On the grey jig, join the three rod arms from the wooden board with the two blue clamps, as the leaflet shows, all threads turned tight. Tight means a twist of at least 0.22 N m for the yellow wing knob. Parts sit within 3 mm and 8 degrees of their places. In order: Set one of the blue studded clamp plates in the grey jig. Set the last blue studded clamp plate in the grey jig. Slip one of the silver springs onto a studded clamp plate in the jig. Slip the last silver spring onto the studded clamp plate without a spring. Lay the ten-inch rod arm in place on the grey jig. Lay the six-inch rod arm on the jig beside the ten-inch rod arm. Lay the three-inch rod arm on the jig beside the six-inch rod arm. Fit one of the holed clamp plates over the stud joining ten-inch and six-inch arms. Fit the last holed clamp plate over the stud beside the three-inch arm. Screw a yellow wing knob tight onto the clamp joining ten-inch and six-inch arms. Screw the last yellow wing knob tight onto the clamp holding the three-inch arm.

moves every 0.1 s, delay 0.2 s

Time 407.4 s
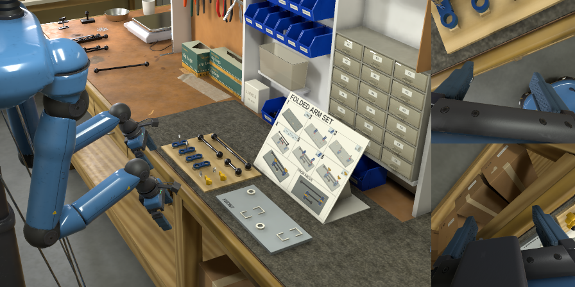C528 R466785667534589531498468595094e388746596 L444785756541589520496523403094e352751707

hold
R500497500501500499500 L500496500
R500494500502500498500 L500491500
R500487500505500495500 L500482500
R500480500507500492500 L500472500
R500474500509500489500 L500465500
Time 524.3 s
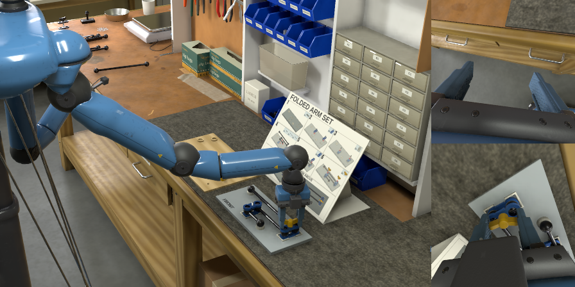C528 R560776642500600500400500506045e480715637 L393766809527581552553533422094e344751714

hold
hold
R500499500501500500510
hold
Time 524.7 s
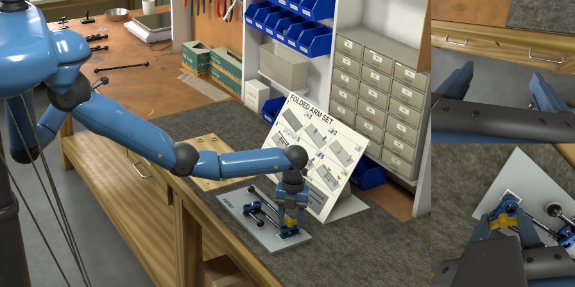C528 R560776643500600500403500525045e480715637 L393766809527581552553533422094e344751714

hold
hold
hold
hold
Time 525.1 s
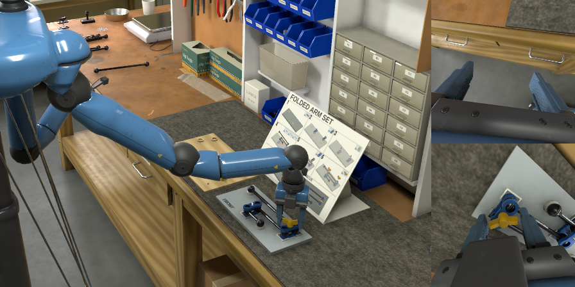C528 R560776643500600500403500525055e480715637 L393766809527581552553533422094e344751714

R499500500500487500500
R499500500500464500500
R500500500500449500500
R500500500500445500500
R500500500500444500500
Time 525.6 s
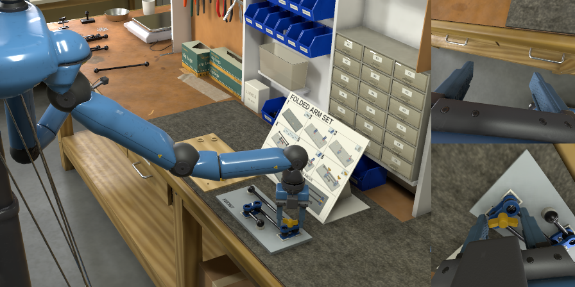C528 R560776643500600500401500489055e480715637 L393766809527581552553533422094e344751714

R500500500500444500500
R500499500500444500500
R500499500500444500500
R499500500500444500500
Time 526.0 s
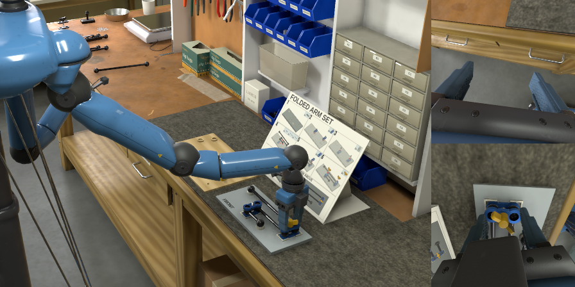C528 R560776643500600500434500425055e480715637 L393766809527581552553533422094e344751714

R499500500500444500500
R500500500500444500500
R500499500500445500500
R500499500500444500500
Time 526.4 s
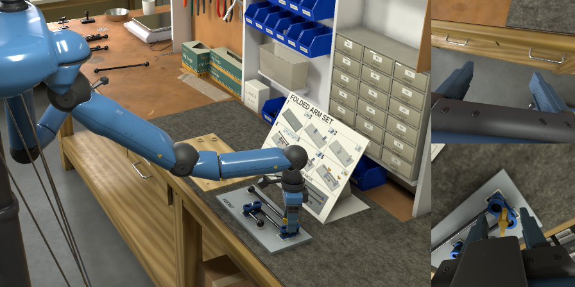C528 R560776643500600500525500403055e480716637 L393766809527581552553533422094e344751714

R500500500500444500500
R500500500500444500500
R500499500500444500500
R500499500500444500500
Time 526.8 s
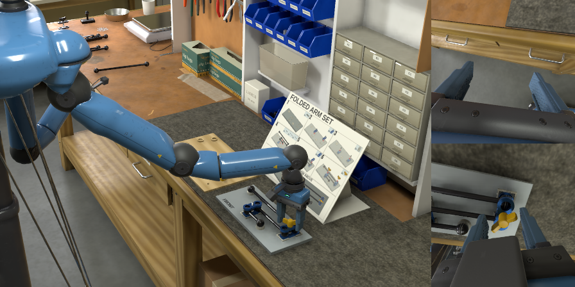C528 R560776643500600500584500445055e480716637 L393766809527581552553533422094e344751714

R500500500500444500500
R500500500501444500500
R500500500501444500500
R500500499500444500469
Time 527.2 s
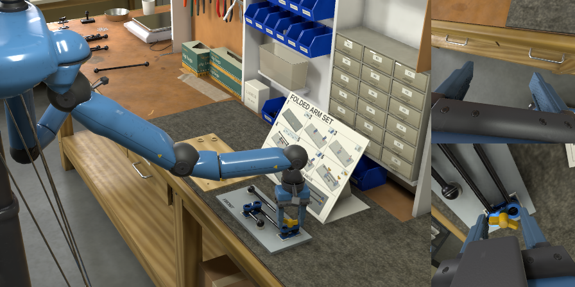C528 R560776643500600500596500528055e480716637 L393766809527581552553533422094e344751714

R499500499500444500500
R499499500500457500460
R500499500500480499460
R500500500500495499460
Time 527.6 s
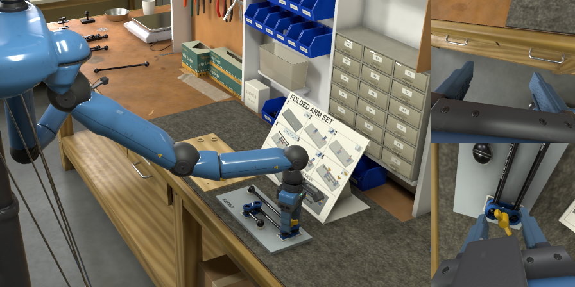C528 R560776643500600500534500594049e480715637 L393766809527581552553533422094e344751714

R500500500500500500472
hold
hold
R500500500500513500500
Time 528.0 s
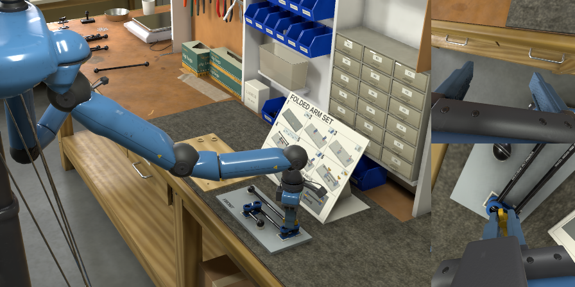C528 R560776643500600500525500597016e480715637 L393766809527581552553533422094e344751714

R500500500500535500500
R500500500500551500500
R500500500500556500500
R500500500500556500500
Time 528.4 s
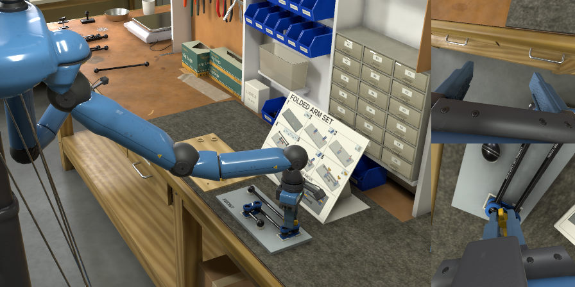C528 R560776643500600500557500582016e480716637 L393766809527581552553533422094e344751714

R500500500500556500500
R500500500500556500500
R500500500500556500500
R500500500500556500500
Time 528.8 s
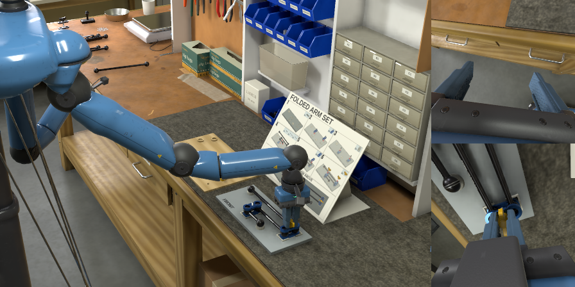C528 R560776643500600500598500521016e480716637 L393766809527581552553533422094e344751714

R499500500500556500500
R499500500500556500500
R499500500500556500500
R499500500500556500500
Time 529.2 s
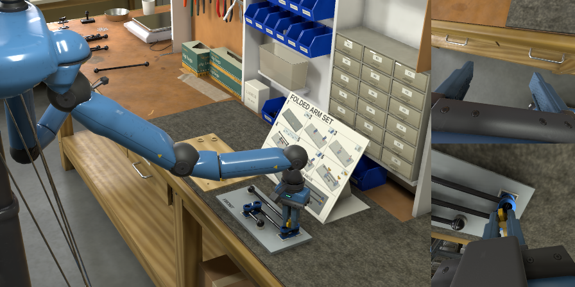C528 R560776643500600500573499432016e480716637 L393766809527581552553533422094e344751714

R499500500500556500500
R500500500500556500500
R500500500500556500500
R499500500500556500500
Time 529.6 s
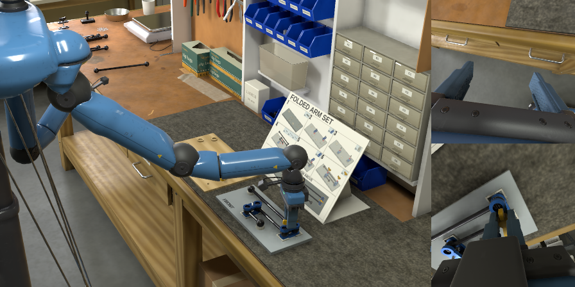C528 R560776643500600499497499400016e480716637 L393766809527581552553533422094e344751714

R499500500501556500500
R499500500501556500500
R499500500500556501500
R500500500500556501500
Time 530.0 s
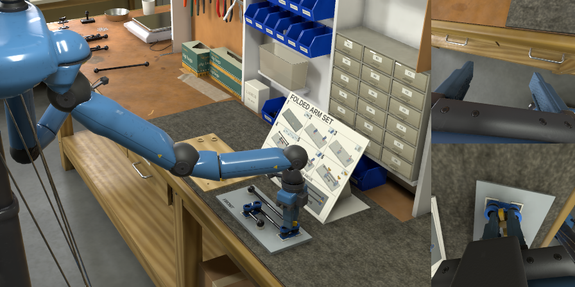C528 R560776643500600500429500429016e480716637 L393766809527581552553533422094e344751714

R500500501500556500500
R499500501500543500500
R500500501500521500500
hold
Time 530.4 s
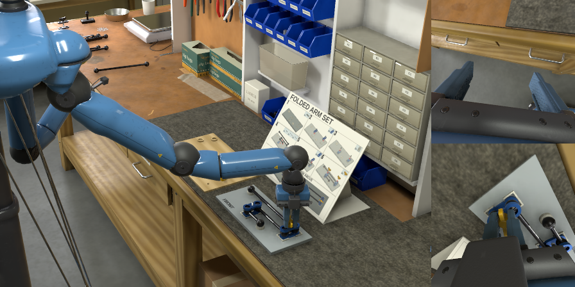C528 R560776642500600500401500515016e480715637 L393766809527581552553533422094e344751714

hold
R499500500500500500539
hold
hold
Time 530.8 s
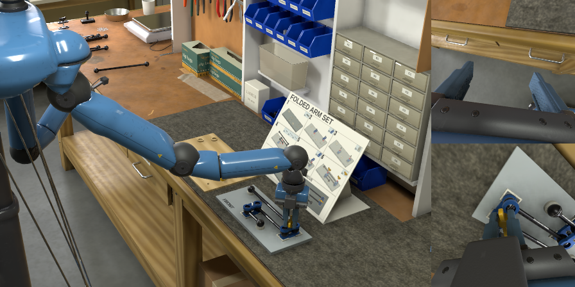C528 R560776643500600500403500525016e480715637 L393766809527581552553533422094e344751714

hold
R500499500
hold
R500499500500496500500
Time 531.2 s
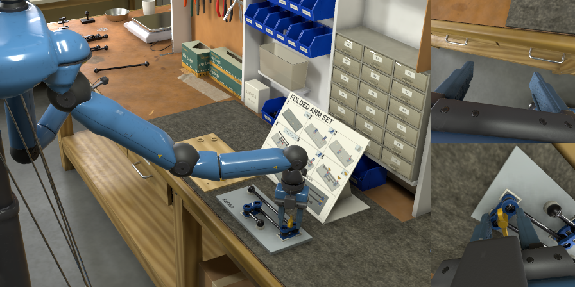C528 R560776643500600500403500525055e480716637 L393766809527581552553533422094e344751714

R500500500500476500500
R500500500500455500500
R500500500500446500500
R500499500500444500500
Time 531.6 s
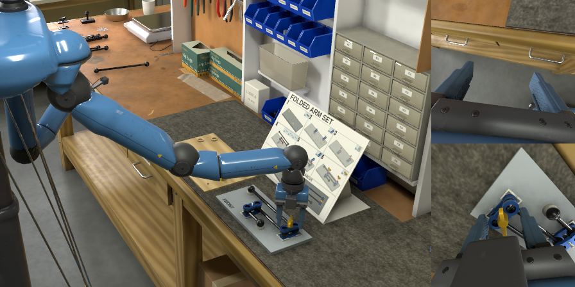C528 R560776643500600500400500500055e480716637 L393766809527581552553533422094e344751714

R500499500500444500500
R500500500500444500500
R500500500500444501500
R500500499500444501500
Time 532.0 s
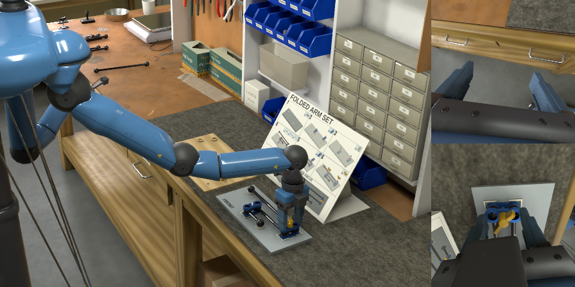C528 R560776643500600500434500425055e480716637 L393766809527581552553533422094e344751714

R500499500500444500500
R499500500500444500500
R499500500500444500500
R500499500501444500500
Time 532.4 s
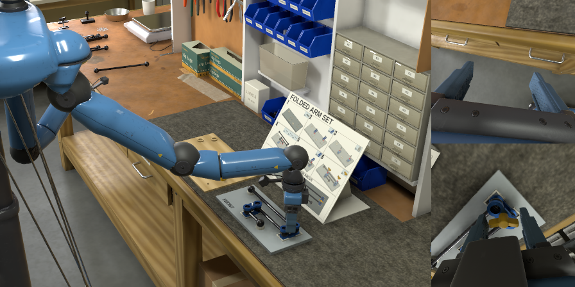C528 R560776643500600499514499401055e480715637 L393766809527581552553533422094e344751714

R500499500501445500500
R500500500500445500500
R500500500500444500500
R500499500500444500500
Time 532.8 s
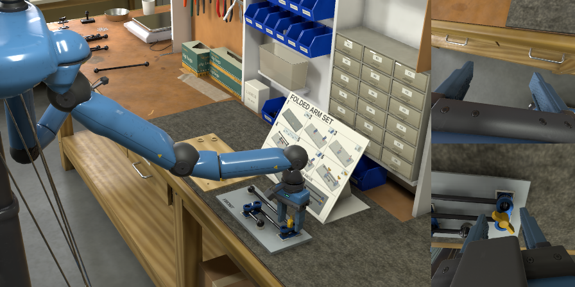C528 R560776643500600500578500437055e480715637 L393766809527581552553533422094e344751714

R500500499500444499500
R500500500500444499500
R499500500500444500500
R500499500500444500500
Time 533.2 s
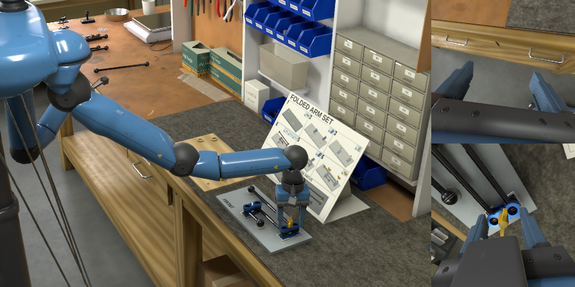C528 R560776643501600500596499528055e480716637 L393766809527581552553533422094e344751714

R500499500500444500500
R500500500500448500460
R500500500500468500460
R500499500500489500460
